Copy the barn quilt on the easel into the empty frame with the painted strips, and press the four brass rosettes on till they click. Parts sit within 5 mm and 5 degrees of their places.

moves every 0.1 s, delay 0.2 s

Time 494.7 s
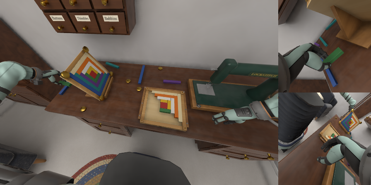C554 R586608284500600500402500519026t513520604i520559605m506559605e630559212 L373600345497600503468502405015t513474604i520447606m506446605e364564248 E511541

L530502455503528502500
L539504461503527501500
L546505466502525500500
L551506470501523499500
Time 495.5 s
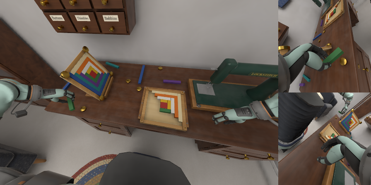C554 R586608284500600500402500519026t513520604i520559605m506559605e629559212 L404600312498599515411505455015t513474604i520447606m506446605e365573226 E511541

L558507488499517499500
L558507492499515499500e506502551
L556507494499514499500e512507556
L554506497499513499500e518509560
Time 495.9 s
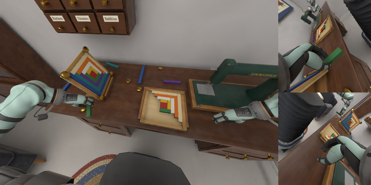C554 R586608285500600500402500519026t513520604i520559605m506559605e629559212 L431603306502599514402505482015t513474604i520447606m506446605e365574237 E511541

L553506500498512499500e525513563
L554505502498511500500e535518564
L555505505498511500500e544521562
L556505508498510500500e552520559
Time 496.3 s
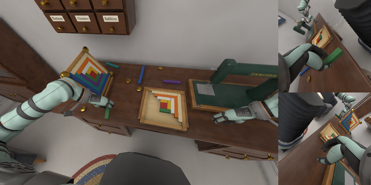C554 R586608284500600500402500519026t513520604i520559605m506559605e629559212 L456606305504599511400504501015t513474604i520447606m506446605e371578258 E511541

L558505510498509501500t502485495i498508497e559517555
L559505513497508501500e564513550
L559506515497506501500e567509543
L558507516498503502500e567506535
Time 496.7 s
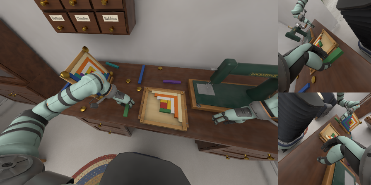C554 R586608284500600500402500519026t513520604i520559605m506559605e629559212 L480609308504600506401503516015t513474604i520447606m506446605e391585282 E511541

L555507516498500502500
L545508514498498501500
L534509512
L522509508500499500500
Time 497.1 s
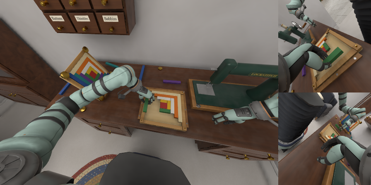C554 R586608284500600500402500519026t513520604i520559605m506559605e629559212 L505612315500600501402500521015t513474604i519446605m505446605e416588296 E511541

L511508503
L504504501
hold
hold
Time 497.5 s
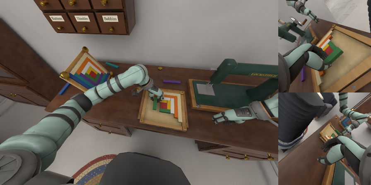C554 R585608284500600500402500519026t513520604i520559605m506559605e629559212 L516616319499600499402499520015t513474604i519446605m505446605e427588299 E511541

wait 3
L499500499
hold
hold
L498506498
L497511497
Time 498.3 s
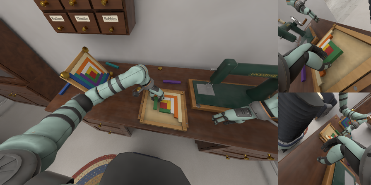C554 R586608284500600500402500519026t513520604i520559605m506559605e629559212 L517616320499600500402500519015t513474604i519446605m505446605e427588299 E511541

L497512497
L498512499
L499509500
L499506499t501489497i500506498m499505498
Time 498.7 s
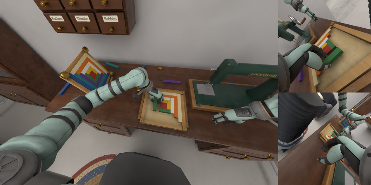C554 R586608284500600500402500519026t513520604i520559605m506559605e629559212 L516620319500600500402500519015t513474604i519446605m505446605e427590297 E511541

Lt500496499i500502499m500502499
Lt500501500i500499500m500499500
Lt500501500m500498500
Lt500502500i499498500m500498500
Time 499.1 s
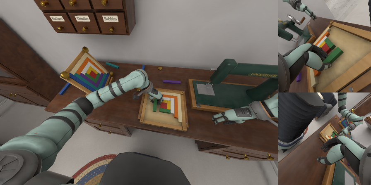C554 R586608284500600500402500519026t513520604i520559605m506559605e629559212 L516622319500600500402500520016t513475604i520446605m505446605e427592297 E511541

Lt500502500i500497500m500497500
Lt500502500i500497500m500496500
Lm500496500
Lm500495501
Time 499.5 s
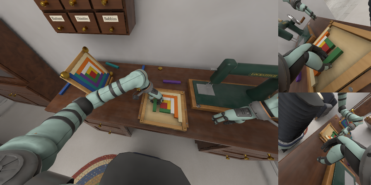C554 R586608284500600500402500519026t513520604i520559605m506559605e629559212 L516622319500600500402500519020t513477604i519443605m505445605e427592296 E511541

hold
L499501499499500498500m501495501
L497499495498500489500
L494497492497500479500m501495501e490525478
L492496491496500477500t500501500m500499501e490528473
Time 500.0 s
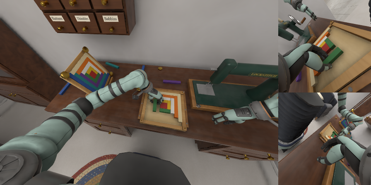C554 R586608284500600500402500519026t513520604i520559605m506559605e629559212 L516622319503600499402504519023t513478604i519442605m506442605e427592296 E511541

L493497491496500479500m499502500
L500499494498500487500t500502500
L507501496
L511501497i501500500
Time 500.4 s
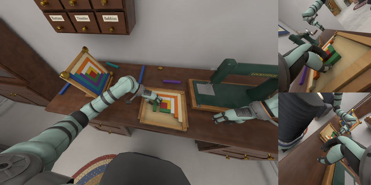C554 R586608284500600500402500519026t513520604i520559605m506559605e629559212 L515620316534594493408535518025t513478604i519442605m506440606e420603285 E511541

L512501499
L509500499
L505499499
L499499500
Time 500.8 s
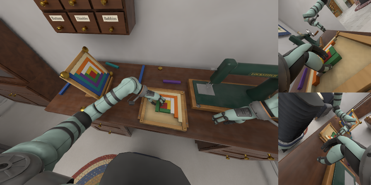C554 R586608284500600500402500519026t513520604i520559605m506559605e629559212 L520620315535593493408536518025t513480604i520442605m505441605e423604284 E511541

L496499500
L496500499
hold
hold
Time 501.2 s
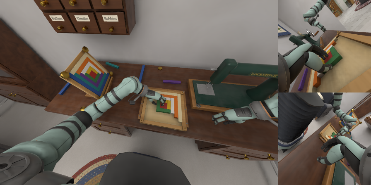C554 R586608284500600500402500519026t513520604i520559605m506559605e629559212 L521619315535593493408536518026t513480604i520442605m505441605e424604285 E511541

L499500499
L499499499
L497493499
L493486498500499500500
L479481495500498501500
L462480493500497502500t500503500i500497500m500497500
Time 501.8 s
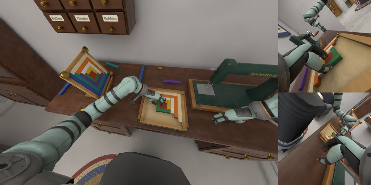C554 R586608284500600500402500519026t513520604i520559605m506559605e629559212 L520618315535593493408536518026t513480604i520442605m505441605e423603285 E511541

L449486492500495503500i500496500
L442493490500494504500e457490485
L439497490500493505500e457490479
L438499490500493505500
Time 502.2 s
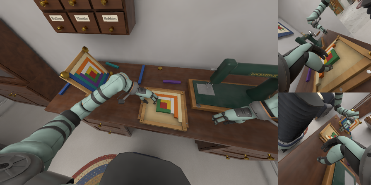C554 R585608284500600500402500519026t513520604i520559605m506559605e629559212 L505610313532595496406533513029t513482604i520440605m505440605e409599284 E511541

L438499490500492505500
L438498491500492505500
L439497490499493506500e465476471
L440497490499493506500e470476469
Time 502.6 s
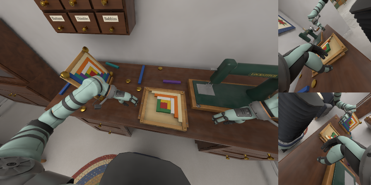C554 R586608284500600500402500519026t513520604i520559605m506559605e629559212 L479609309526597500403526503032t513483604i520438605m505438605e387592270 E511541

L440497490499492506500e473475467
L440497490499492506500
L441498489499492505500
L441499488499492506500e487481465
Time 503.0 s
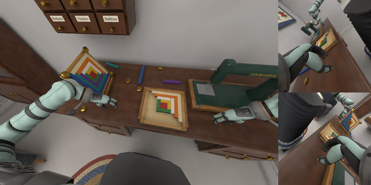C554 R586608284500600500402500519026t513520604i520559605m506559605e629559212 L453607305517598502402518491032t513483604i520438605m505438605e371581252 E511541

L441501486499492506500e493487467
L440503486498492506500e495489468
L440504486498493506500e498491474
L443505486498494505500
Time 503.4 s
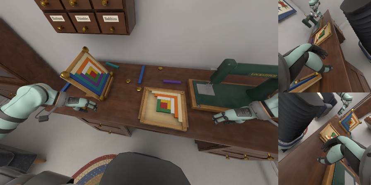C554 R586608284500600500402500519026t513520604i520559605m506559605e629559212 L427606300509600502403510479032t513483604i520438605m505438605e365573231 E511541

L450505488498495504500
L459505491499496503500
L472504494
L483503496499499502500
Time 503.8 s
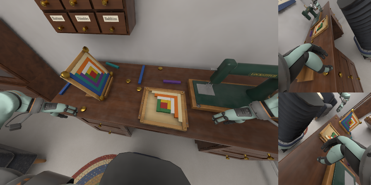C554 R586608285500600500402500519026t513520604i520559605m506559605e629559212 L404607295502600500405503470032t513483604i520438605m505438605e365571217 E511541

L491502498
hold
hold
hold
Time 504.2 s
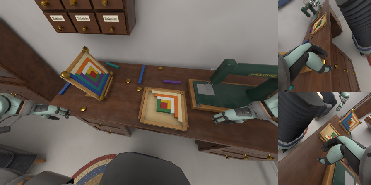C554 R586608285500600500402500519026t513520604i520559605m506559605e629559212 L395608293500600500405500468032t513483604i520438605m505438605e365570215 E511541

hold
hold
L498502499
hold
L499502499
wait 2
B500501500
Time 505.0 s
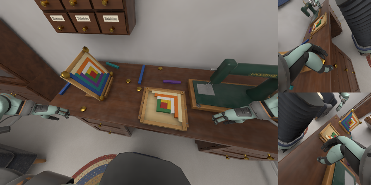C554 R586608285500600500402500519026t513520604i520559605m506559605e629559212 L395608293500600500405500468032t513483604i520438605m505438605e365570215 E511541

B500506496
B499516489
B499528481
B499539475
B499548469
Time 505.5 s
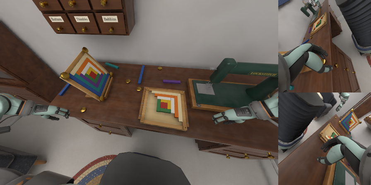C554 R585609285499600500402499519026t513520604i520559605m506559605e628559212 L394608293499600500405499468032t513483604i520438605m505438605e363570215 E511541

B500555463
B500559459
B500562457
B500563457
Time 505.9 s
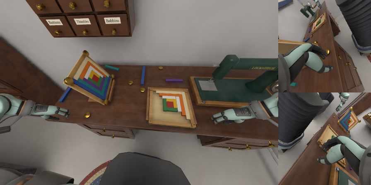C554 R585608285500600500402500519026t513520604i520559605m506559605e629560214 L394608294500600500405500467032t513483604i520438605m505438605e365570216 E511541

B500563458
B500559461
B500554464
L503497496501500500500 B500546469
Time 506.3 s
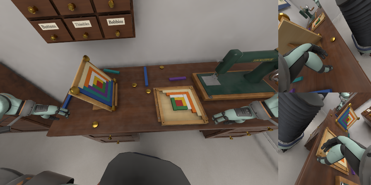C554 R587608284500600500402500519026t513520604i520559605m506559605e631559210 L396609293500600499405500468032t513483604i520438605m505438605e366569213 E511541

B500537475
B499526481
B499515489
hold
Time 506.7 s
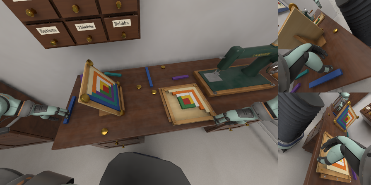C554 R588607284501600500402501519026t513520604i520559605m506559605e633559210 L397608292501600500405501467032t513483604i520438605m505438605e369569213 E511541

hold
R503502497
hold
hold
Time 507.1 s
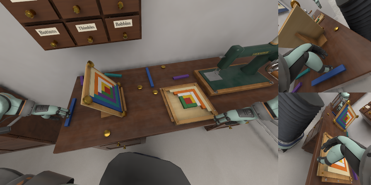C554 R589608284500600500402500519026t513520604i520559605m506559605e633559210 L398608293500600500405500467032t513483604i520438605m505438605e368569213 E511541

hold
hold
hold
L500499505
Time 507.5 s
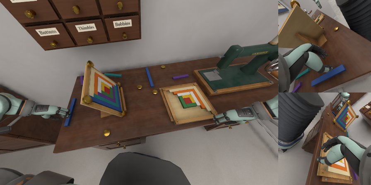C554 R589608284500600500402500519026t513520604i520559605m506559605e633559210 L398608293500600500405500467032t513483604i520438605m505438605e369569214 E511541

L498498514501500500500
L496498528502499501500
L494497540504499502500
R501501498 L493497548505499502500
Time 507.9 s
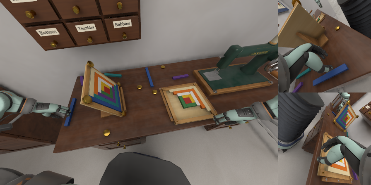C554 R589608284500600500402500519026t513520604i520559605m506559605e633559211 L397608296500600500405500467032t513483604i520438605m505438605e368569217 E511541

L492497551506498502500
L492497551507498502500
L492498550507498503500
L492500550507498503500
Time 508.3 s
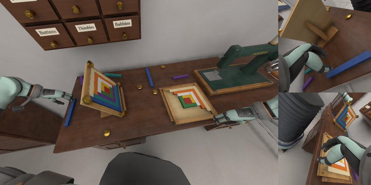C554 R589608284500600500402500519026t513520604i520559605m506559605e633559210 L394607317498600506406500466032t513483604i520438605m505438605e367568235 E511541

L493501550507498503500
L493502549506498503500
L493504548506498503500
L494507546507498503500
